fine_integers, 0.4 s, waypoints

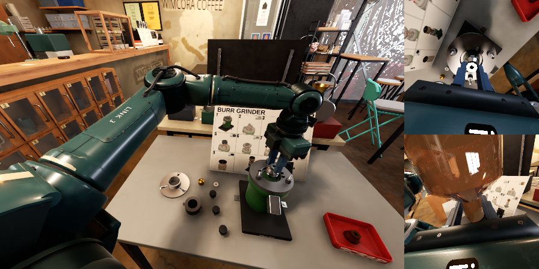R 478 -301 313, 17 98 1, 98 -17 0, 42. L 484 -4 203, 0 0 -100, -76 -65 0, 24. Base. Head 29 35. Camera 107 42 530, 72 39 -57, 48 -88 0
47819,-30066,31266,-13308,-11199,-13434,4172,48420,-369,20276,28517,-13146,-62,2381,0,0,0,5008,6059

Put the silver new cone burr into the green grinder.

47797,-30057,31322,-13296,-11194,-13444,3182,48326,-386,19311,28518,-13146,-58,1458,1,4,1,4993,6048
